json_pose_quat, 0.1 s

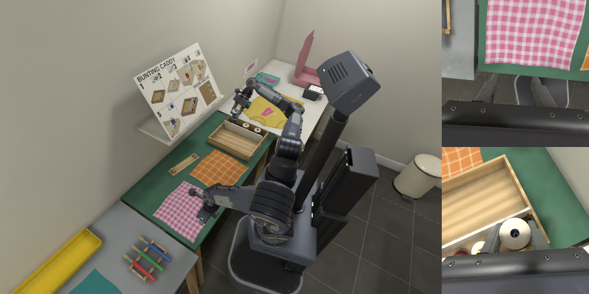R 412 -546 122, 34 46 -82, 81 -59 0, 43. L 349 197 126, 20 -5 -98, -26 -97 0, 55. Base. Camera 167 640 1065, 19 -67 -72, -96 -29 2
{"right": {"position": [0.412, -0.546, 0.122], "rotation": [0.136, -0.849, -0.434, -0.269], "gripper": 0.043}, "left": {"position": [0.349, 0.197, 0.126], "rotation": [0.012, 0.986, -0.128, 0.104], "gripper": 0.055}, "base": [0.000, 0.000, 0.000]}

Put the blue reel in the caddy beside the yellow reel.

{"right": {"position": [0.412, -0.547, 0.119], "gripper": 0.032}}
